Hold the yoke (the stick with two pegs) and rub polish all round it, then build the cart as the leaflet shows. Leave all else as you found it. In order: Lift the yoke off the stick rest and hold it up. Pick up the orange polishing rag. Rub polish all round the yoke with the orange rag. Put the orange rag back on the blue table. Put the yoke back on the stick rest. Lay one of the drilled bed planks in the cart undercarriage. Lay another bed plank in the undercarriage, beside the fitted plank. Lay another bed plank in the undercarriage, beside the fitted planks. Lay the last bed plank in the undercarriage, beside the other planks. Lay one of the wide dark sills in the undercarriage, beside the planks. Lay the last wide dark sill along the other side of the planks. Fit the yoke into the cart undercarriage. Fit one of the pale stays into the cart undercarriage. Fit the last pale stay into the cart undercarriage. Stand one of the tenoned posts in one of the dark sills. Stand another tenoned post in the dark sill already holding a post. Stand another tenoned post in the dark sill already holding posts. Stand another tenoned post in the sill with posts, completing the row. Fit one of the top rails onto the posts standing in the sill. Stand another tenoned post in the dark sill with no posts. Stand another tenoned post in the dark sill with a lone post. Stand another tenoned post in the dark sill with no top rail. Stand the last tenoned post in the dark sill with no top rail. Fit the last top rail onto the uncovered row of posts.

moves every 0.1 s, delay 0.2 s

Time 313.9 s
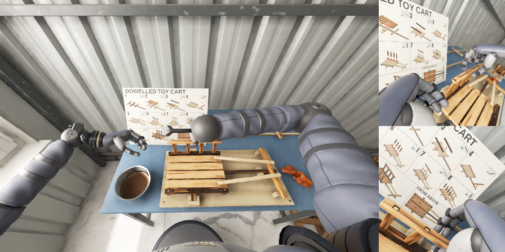C546 R508607332501600501498499600020t515530624i524565625m506565625r490542557l478542552e589563319 L453607322576546454448500414020t515471624i521436626m504436625r488435622l472433610e377596249

R500493500t500498500i500501500r500499506l500499504
R500485500m500501500l500500503
R500477500r500501503l500500502
R500472500r500500502e501481502
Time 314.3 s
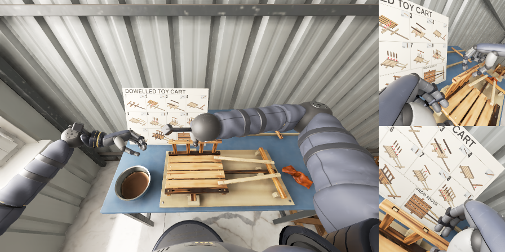C546 R508604332501600501498499600024t515527624i524566625m506566625r490540563l478540557e588561319 L453607322576546454448500414020t515471624i521436626m504436625r488435622l472433610e377596249

R500473500r500500502l501500501e500474502
R500479500l501500501e501474500 Le500498500
R500488500e501485500
Rl500499501e500495500
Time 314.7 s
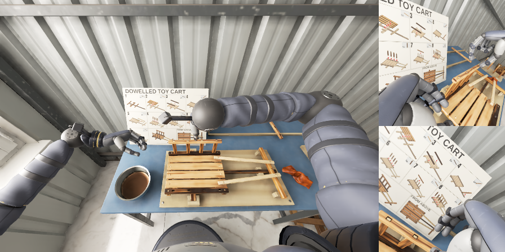C546 R508593332500600501498499600025t515527624i524566625m506567625r490540566l479540558e588552320 L453607322576546454448500414020t515471624i521436626m504436625r488435622l472433610e377596249

hold
hold
B499500500
B493500500
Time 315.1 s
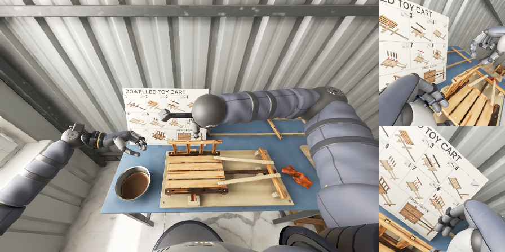C546 R508593332501600501498499600025t515527624i524566625m506567625r490540566l478539559e588551320 L453608322576546454448500414020t515471624i521436626m504436625r488435622l472433610e377596249

B480500499
R501499497 B466500499
B455500498
B446500498
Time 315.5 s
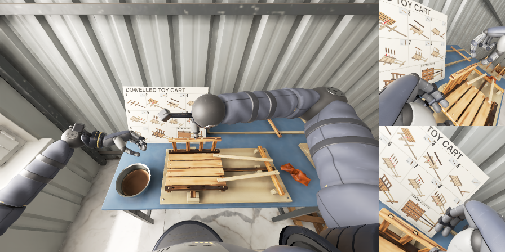C547 R508593332501600500498500600025t515527624i524566625m506567625r490540566l478539559e589551318 L453608321576546454448499414020t515471624i521436626m504436625r488435622l472433610e377596247

B441500497
B440500497
B443500497
B449500498
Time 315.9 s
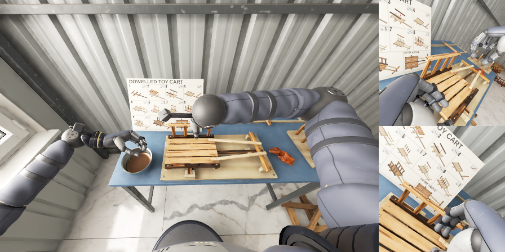C546 R508593332501600501498499600025t515527624i524566625m506567625r490540566l478539559e588551320 L453608322576546454448500414020t515471624i521436626m504436625r488435622l472433610e377596249

B459500498
B471500499
B485500500
hold
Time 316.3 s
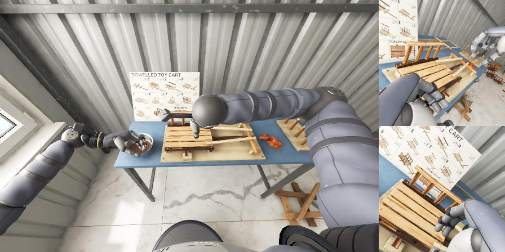C546 R508592333500600502498498600025t515527624i524566625m506567625r490540566l478539559e588551321 L453607322576547455448500414020t515471624i521436626m504436625r488435622l472433610e377597250

hold
hold
hold
hold
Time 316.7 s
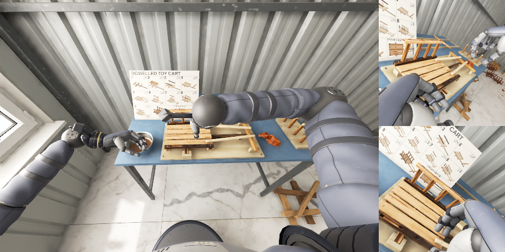C547 R508593332501600501498499600025t515527624i524566625m506567625r490540566l478539559e588551319 L453608321576546454448500414020t515471624i521436626m504436625r488435622l472433610e377596248

hold
hold
Ri500501500
Rt500495502i500507502m500495497
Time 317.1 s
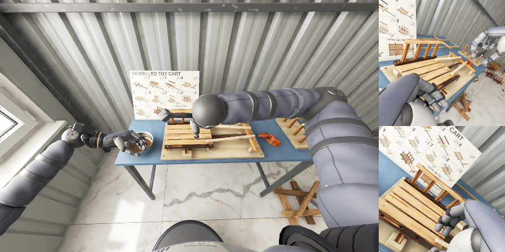C546 R508593332501600501498499600025t515527624i524566625m506567625r490540566l478539559e588551320 L453608322576546454448500414020t515471624i521436626m504436625r488435622l472433610e377596249

Rt500483503i498520503m499483485
Rt500471501i495529501m499478467
Rt501470498i496529497m501484458
Rt500478496i494518496m501494471
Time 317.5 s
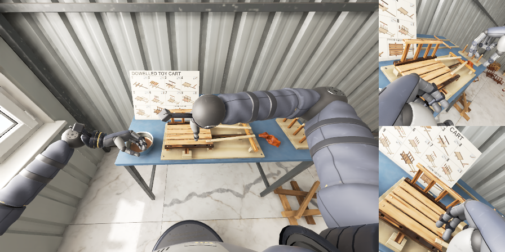C546 R508593332501600501498499600051t515504627i520593628m505545598r490540566l478539559e588551320 L453608322576546454448500414020t515471624i521436626m504436625r488435622l472433610e377596249

Rm501499488
Rm500500495
Rm500501496
hold
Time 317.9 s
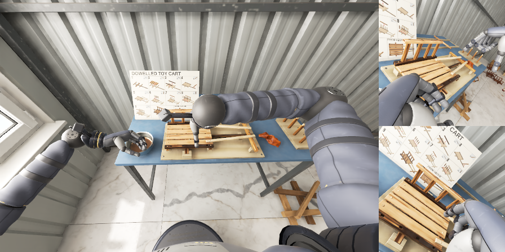C546 R508593332501600501498499600071t515488623i516605624m506543577r490540566l478539559e588551320 L453608322576546454448500414020t515471624i521436626m504436625r488435622l472433610e377596249

hold
hold
hold
R517501508500500499500t500503501i499492502 L500501515500501502500
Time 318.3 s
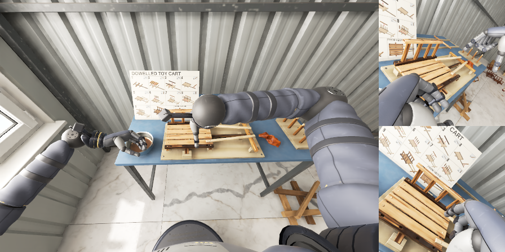C546 R508593332501600501498499600072t515488623i516605624m506544574r490540566l478539559e588551320 L453608322576546454448500414020t515471624i521436626m504436625r488435622l472433610e377596249

R534503518500500498500t500511502i499483502 L500502531499502505500
R545504523500500498500t500511501i500484501 L501502541498502507500
R549505525500500498500t500512500i500489500 L502503544498503508500
R549504524500500497500t500509500i500490500e541501471 L501504544498503508500
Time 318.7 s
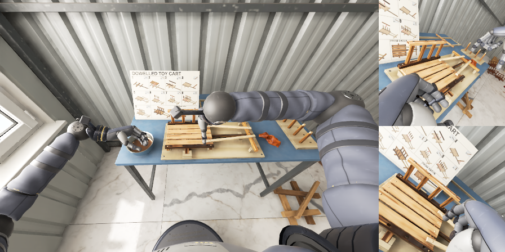C546 R523594340503600501498499600052t515499625i515588626m506544574r490540566l478539559e600552313 L453609335571551451446494416020t515471624i521436626m504436625r488435622l472433610e382597261

R547503524500500496500t500511500i500489500e535499472 L500504544499503509500
R547504524500500496500t500511500i500489500e532499471 L499503543499503509500
R548505524500500497500t500510500i500488500 L500503540499503507500
R549504524500500497500t500510500i500488500 L501502531499502505500
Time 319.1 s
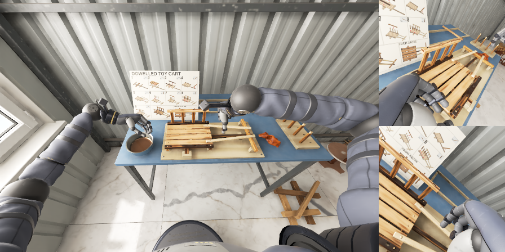C546 R542596349508600501497500600035t515511625i515577626m506544574r490540566l478539559e617553301 L453610352563557447443486419020t515471624i521436626m504436625r488435622l472433610e393592282

R549504523501500496500t500509500i500493500 L500501522500501504500
R548504523501501496500t500510500i500495500 L499500511
R547504523500501496500t500504500 L499500503
R548505523500500496500t501504499i501493498m500500499r500500499
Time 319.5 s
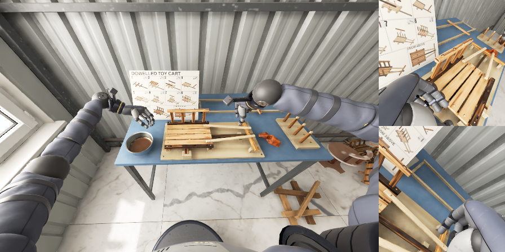C546 R566598361514599500498500600016t515524625i515565626m506544574r490540566l478539559e625554290 L453611362558560445442482420020t515471624i521436626m504436625r488435622l472433610e401587292

R548505523501500496500t500504500i500499500m500500501r500499500e509498486
R548505523501500496500t500503499i500498499m500499500r500499500e507498488
R548505522500500497500t500507499i500495499m500500498r500500498l501500499e505500491
R549506522500500496500t500502500i500502500m500501500r500501500l501500500e504501493
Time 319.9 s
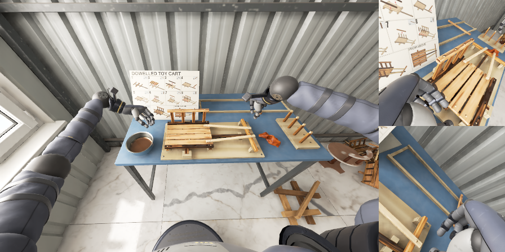C546 R585600370519598501498500600011t515527624i516562625m506543574r490540566l478539559e629553283 L453611362558560445442483420020t515471624i521436626m504436625r488435622l472433610e401587292

R549505522501500496500m500500501l500500501e502501496
R548505522501500496500r500500501l500500501e501500499
R548506522501500496500
R548506522501500496500
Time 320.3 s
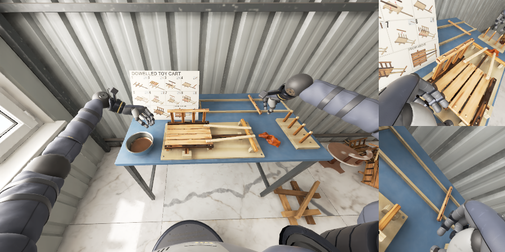C546 R609603380525597500498500600009t515529624i516564625m506543575r490540566l479539560e630554282 L453611362558560445443483420020t515471624i521436626m504436625r488435622l472433610e401587292

R549507521500500496500i499500500
R549507520500500497500
R549507519501500497500
R549508518501500497500
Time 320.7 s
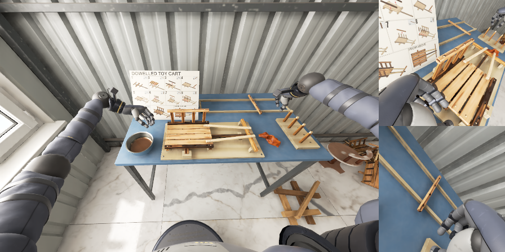C546 R629605388529596500498501600009t515529624i515564625m506543575r490540566l479539560e628555285 L453611362558560445443483420020t515471624i521436626m504436625r488435622l472433610e401587292

R547509516500500497500
R539509512500500497500
R529508508
R516504504501500498500
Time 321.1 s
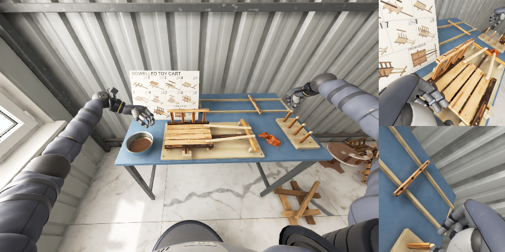C546 R650610395533594500498501600009t515529624i515564625m506543575r490540566l479539560e623558293 L453611362558560445443483420020t515471624i521436626m504436625r488435622l472433610e401587292

hold
hold
hold
R500510500
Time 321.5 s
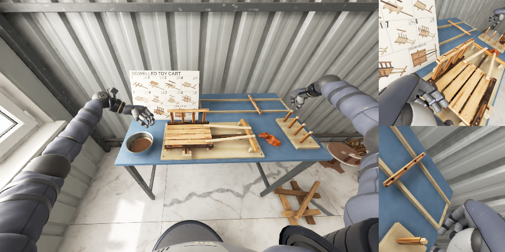C546 R653610396534594501498500600009t515529624i515564625m506543575r490540566l479539560e621558295 L453611362558560445443483420020t515471624i521436626m504436625r488435622l472433610e401587292

R500519500
R499521500e498504502
R499518500
R500516499
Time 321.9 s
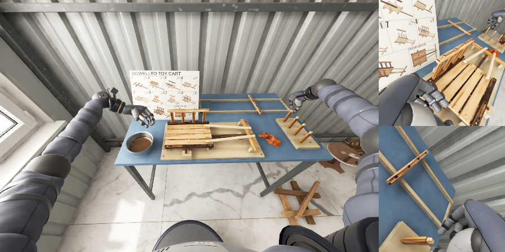C546 R653617396535594501498500600009t515529624i515564625m506543575r490540566l479539560e621560295 L453611362558560445443483420020t515471624i521436626m504436625r488435622l472433610e401587292

R500515499
R500509500
hold
hold
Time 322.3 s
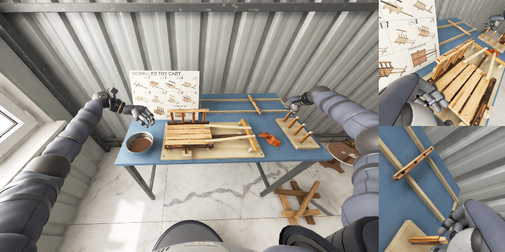C546 R653623396535594500498500600009t515529624i515564625m506543575r490540566l479539560e620563296 L453611362558560445442483420020t515471624i521436626m504436625r488435622l472433610e401587292

Rt500504500i501496500
R500500500t500505500
Rt500505500i501495500
Rt500504500i500496500
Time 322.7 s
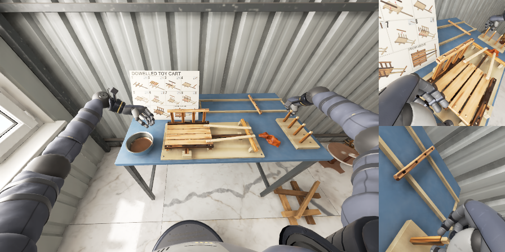C546 R653623396535594501498500600005t515532624i516561625m506543574r490540566l479539560e620563296 L453611362558560445442483420020t515471624i521436626m504436625r488435622l472433610e401587292

Rt500504500i500496500
Rt500504500i500495500
Rt500503499i500497499
Rt500507497i501493497m500500497r500500498l500500498
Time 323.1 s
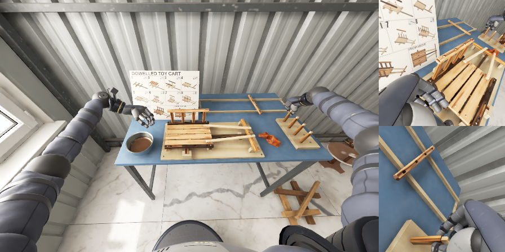C546 R653623396534594501498500600000t515536625i516558626m506543574r490540566l479539560e620563296 L453611362558560445442483420020t515471624i521436626m504436625r488435622l472433610e401587292

Rt501512495i502489495r500500497l501500497
Rm500500497r500500497
R500499499i502489496m500500497r500500497l501501497
R500496499m500500497r500500497
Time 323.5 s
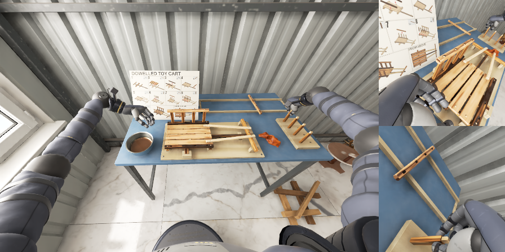C546 R653623396534594501498500600000t515537624i516557625m506543572r490540563l479539557e620563296 L453611362558560445442483420020t515471624i521436626m504436625r488435622l472433610e401587292

R500493500m500500497r500500497l500500498
R500490500m500500497r500500497l500500498
R498488499
R492480497m500500497r500501497l500501498
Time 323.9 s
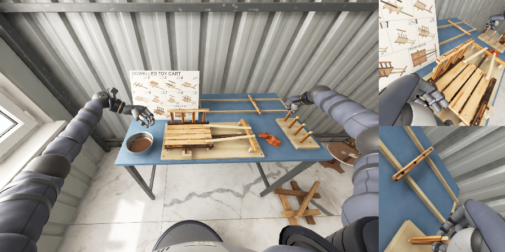C546 R653620396534594501498500600000t515537624i516557625m506544568r490540560l479540554e620562295 L453611362558560445442483420020t515471624i521436626m504436625r488435622l472433610e401587292

R483474495
R469476490m500500497l500501498
R457482486m500501498r499501499
R452488485
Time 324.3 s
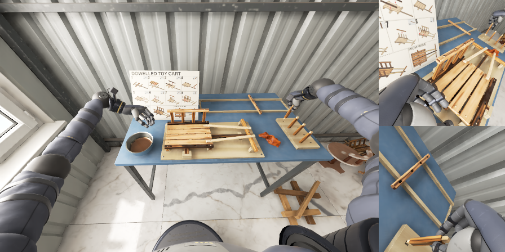C546 R645611394535594501498500600000t515537624i516557625m506544565r490541557l479541552e625558290 L453611362558560445442483420020t515471624i521436626m504436625r488435622l472433610e401587292

R450492484
R450494484m500501499r500502499l500501500e504495495
R450494485e501495499
R450495485e499497502
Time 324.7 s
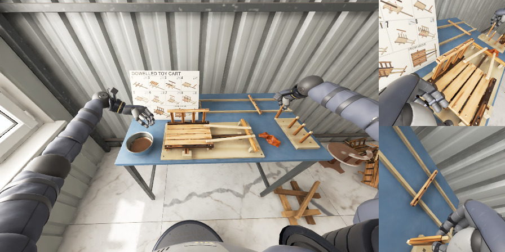C546 R621606386535594501498500600000t515537624i516557625m507545563r490542556l478542551e628555285 L453611362558560445442483420020t515471624i521436626m504436625r488435622l472433610e401587292

R449496484e497499505
R449497484e496499507
R450497484e493499511
R450497485e492498513
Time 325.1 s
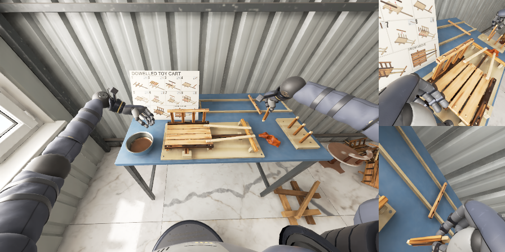C546 R599604379535594501498500600000t515537624i516557625m507546563r490543556l478542551e627554286 L453611362558560445442483420020t515471624i521436626m504436625r488435622l472433610e401587292

R450497485
R450498484
R449499484
R450499485
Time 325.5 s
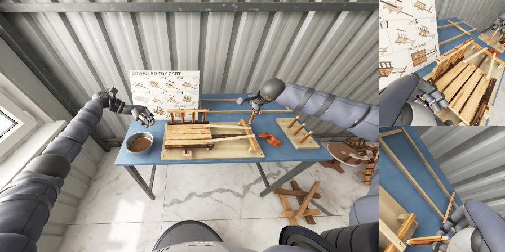C546 R580603373535594501498500600000t515537624i516557625m507546563r490543556l478542551e623554293 L453611362558560445442483420020t515471624i521436626m504436625r488435622l472433610e401587292

R450498485
R450498484e474498526
R450499484e472497526
R450499484e468501526
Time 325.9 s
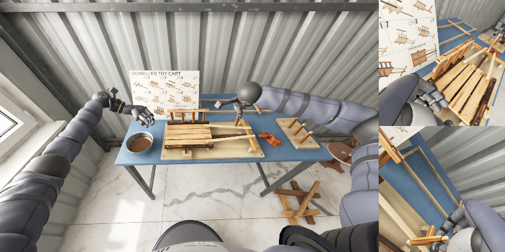C546 R558603367535594501498500600000t515537624i516557625m507546563r490543556l478542551e613555303 L453611362558560445442483420020t515471624i521436626m504436625r488435622l472433610e401587292

R450500484e464502526
R449500484t502511497e461502525
R450500484e459502523
R450500485e456500521
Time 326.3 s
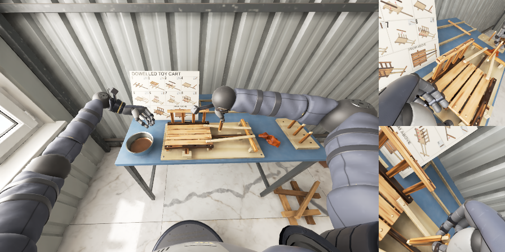C546 R536603360535594501498500600000t515537624i516557625m507546563r490543556l478542551e598556315 L453612362558560445442483420020t515471624i521436626m504436625r488435622l472433610e401587292

R450501484e456500518
R450501484500500501500e453489516
R450502484e450476513 Le499502500
R450502484e449474509
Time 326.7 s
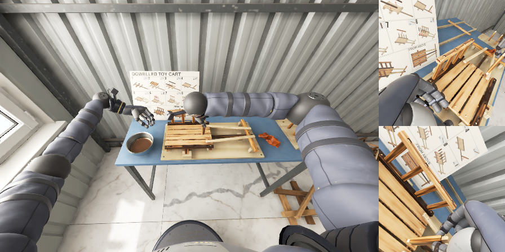C546 R514604353534594501498500600000t515537624i516557625m507546563r490543556l478542551e579554323 L453612362558560445442483420020t515471624i521436626m504436625r488435622l472433610e401588292

R450501485e448483505
R451503484e450498502
R454505485e452504499
R462505488
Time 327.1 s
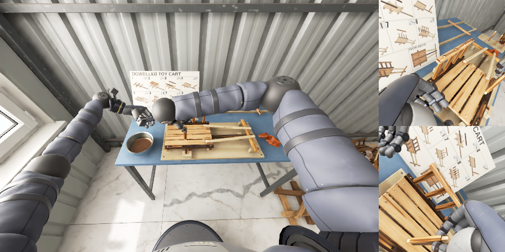C546 R489604346534594501498500600000t515537624i516557625m507546563r490543556l478542551e556547326 L453611362558560445442483420020t515471624i521436626m504436625r488435622l472433610e401587292

R472506491
R485504495
hold
hold
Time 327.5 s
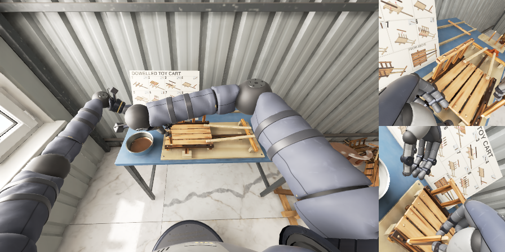C546 R479606342534594501498500600000t515537624i516557625m507546563r490543556l478542551e543549325 L453611362558560445442483420020t515471624i521436626m504436625r488435622l472433610e401587292

hold
hold
R501502499501500500500
R502504500502500500500
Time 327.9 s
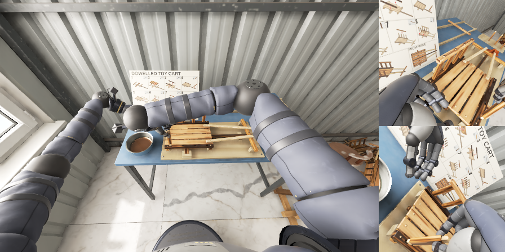C546 R479606342534594501498500600000t515537624i516557625m507546563r490543556l478542551e543549325 L453611362558560445442483420020t515471624i521436626m504436625r488435622l472433610e401587292

R502503500
R500501500501500500500
R500502500
R500504500
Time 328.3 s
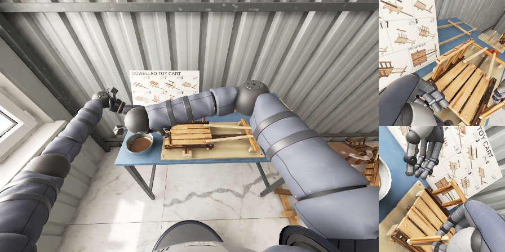C546 R479608342534594503498498600000t515537624i516557625m507546563r490543556l478542551e543549325 L453611362558560445442483420020t515471624i521436626m504436625r488435622l472433610e401587292

R500506500
R500505500
R500503499
hold
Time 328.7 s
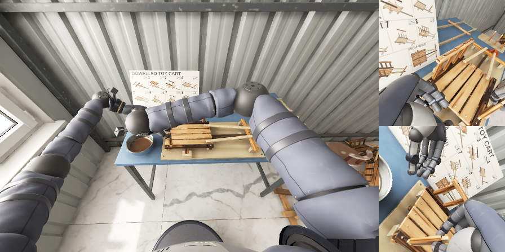C546 R479610343534594503498498600000t515537624i516557625m507546563r490543556l478542551e543551325 L453611362558560445442483420020t515471624i521436626m504436625r488435622l472433610e401587292

hold
hold
R500503500
R500506500
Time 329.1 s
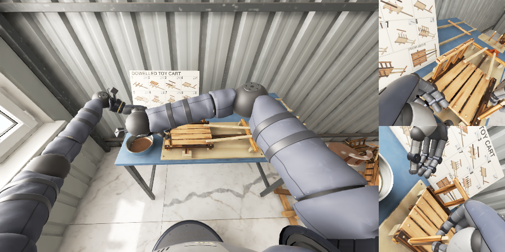C546 R479610342534594503498498600000t515537624i516557625m507546563r490543556l478542551e543551325 L453611362558560445442483420020t515471624i521436626m504436625r488435622l472433610e401587292

R500505500
Rt502508497i501492497
Rt500503499i500497499
Rt500499500i500501500
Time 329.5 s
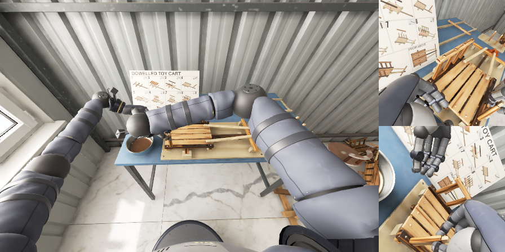C546 R479612342534594503498498600000t515536624i516557625m507546563r490543556l478542551e543552325 L453611362558560445442483420020t515471624i521436626m504436625r488435622l472433610e401587292

Rt500498500i500502500
Rt500497500i500503500
Rt500496500i499504500
Rt500496500i499504500m500498504r500498504l501498503
